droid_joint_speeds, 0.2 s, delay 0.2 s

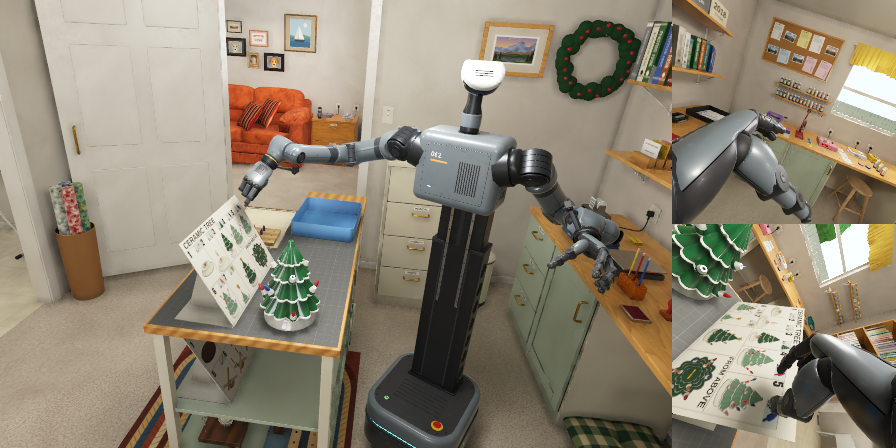R joints -29 64 33 114 60 -54 -22, 457 -609 275, 19 -42 -89, 95 29 6, 20, tips 16 21 123, 26 71 125, 6 44 75, -13 40 67. L joints -52 17 45 140 -112 29 -136, 369 419 339, 82 -33 -46, -47 -86 -22, 96, tips 17 13 122, 29 -106 123, 6 -107 125, -18 -107 121. Torso joints 796. Base. Camera 1453 450 836, -75 -51 -41, -58 81 5

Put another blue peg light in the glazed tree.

[-0.22, -0.57, 0.00, 0.00, -0.95, 0.23, 0.37, 0.79, 0.000, 0.000, 0.000, 0.000, 0.000, 0.000, 0.000, 0.000, 0.000, 0.000, 0.000, 0.000, 0.01, 0.00, 0.00, 0.00, -0.01, 0.01, 0.01, 0.00, 0.000, 0.000, 0.000, 0.000, 0.000, 0.000, 0.000, 0.000, 0.000, 0.000, 0.000, 0.000, 0.000, 0.000, 0.000, 0.00]
